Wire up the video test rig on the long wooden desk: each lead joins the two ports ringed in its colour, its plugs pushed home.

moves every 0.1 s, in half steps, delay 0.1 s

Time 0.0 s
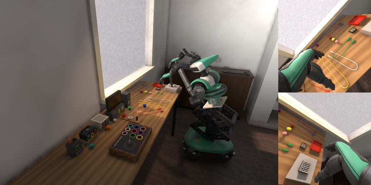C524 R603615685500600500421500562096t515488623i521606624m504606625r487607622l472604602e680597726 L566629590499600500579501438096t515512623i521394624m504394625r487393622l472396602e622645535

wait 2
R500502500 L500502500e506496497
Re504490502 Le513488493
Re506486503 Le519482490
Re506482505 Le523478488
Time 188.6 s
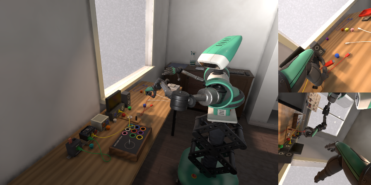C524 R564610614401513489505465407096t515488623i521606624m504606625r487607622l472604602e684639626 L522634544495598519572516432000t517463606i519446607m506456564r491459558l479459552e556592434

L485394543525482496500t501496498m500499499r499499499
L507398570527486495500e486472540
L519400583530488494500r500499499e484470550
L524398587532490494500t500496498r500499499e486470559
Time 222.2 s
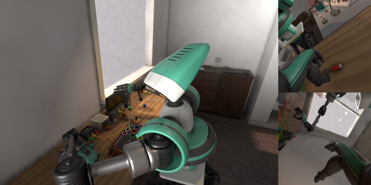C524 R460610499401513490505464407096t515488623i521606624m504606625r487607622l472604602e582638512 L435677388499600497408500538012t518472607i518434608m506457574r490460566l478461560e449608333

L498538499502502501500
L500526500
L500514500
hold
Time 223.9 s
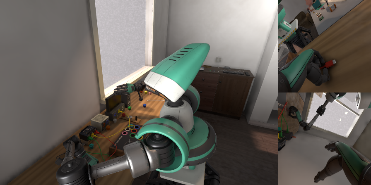C524 R461610499401513489505464407096t515488623i521606624m504606625r487607622l472604602e582638512 L434684387498600498408499539007t517469606i518437607m506457574r490460566l478461560e449611334

L501506498i500504500
Lt500497500i500504500
Li500504501
Lt500497501i500504501
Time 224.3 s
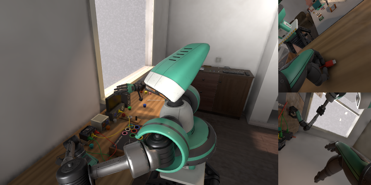C524 R461610499401513489505464407096t515488623i521606624m504606625r487607622l472604602e582638512 L434684387499600497408500539002t517466606i518441607m506457574r490460566l478461560e449611334

Li500504501
Lt500497500i500504500
L498504499i500504500
L498500499t500497500i500504500e499492504
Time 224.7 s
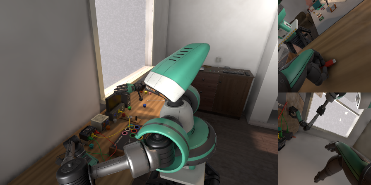C524 R461610499401513489505464407096t515488623i521606624m504606625r487607622l472604602e582638512 L434684387499600497408500539000t517464606i519444607m507457574r490460566l478461560e449611334

L498494499t500502500i500500501
L500482500t501497498i501504498m500500499r500500499l501499499
L500470500498498499500t501492496i501508496m500500497r500500497l501500497
L500460500496490505500t501490495i502509495l501500497
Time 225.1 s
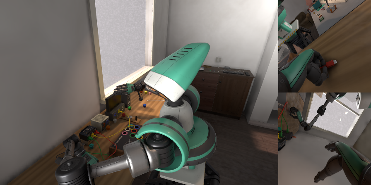C524 R460610499401513489505464407096t515488623i521606624m504606625r487607622l472604602e582638512 L434682387499600497408500539000t518463606i519446607m507457574r490460565l479461559e449609333

L502460501492482510500m500500497r500500497l501500497
L504464501488470515500t501491495m500500497r500500497l501500497
L503470503484460520500i500508495m500500497
L503474503484454522500m500500497r500500497l500500498
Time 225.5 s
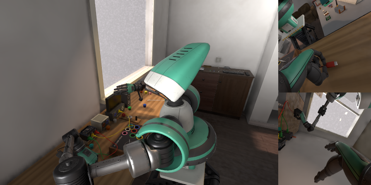C524 R460610499401513489505464407096t515488623i521606624m504606625r487607622l472604602e582638512 L434674387491599489403493522000t517462606i522447607m507456569r490460561l479461555e450606331

L503474503484454522500m500500497l500500498e502480488
L501474503484452522500m500500497r500499497l500499498e501478490
L501474503484452522500
L501474503484452520500m500500497l500499499
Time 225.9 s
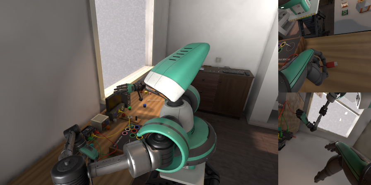C524 R460610499401513489505464407096t515488623i521606624m504606625r487607622l472604602e582638512 L434668387482594472403478489000t517462606i522447607m507456566r490460558l479460553e450602328

L501474503486452521500
L501474503486450521500m500499498r500499499l500499499
L501472503488450521500
L499474502488450521500e503480491
